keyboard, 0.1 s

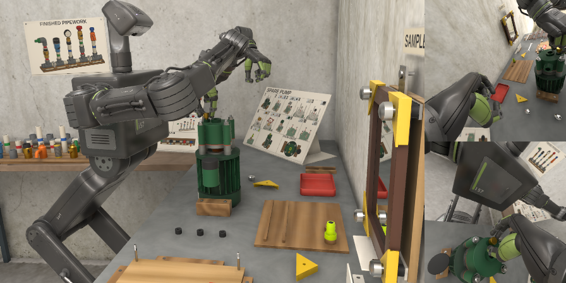R -27 202 1118, 0 100 1, -73 -1 69, 23, tips 15 28 124, 24 66 125, 6 66 125, -10 41 66, -21 39 60. L 145 150 1369, -9 97 -24, -57 15 81, 8, tips 18 -30 106, 18 -64 108, 6 -44 74, -10 -40 66, -22 -39 60. Base. Camera 487, -1 25 97, 100 5 0

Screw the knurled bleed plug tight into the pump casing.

R> q10 x9
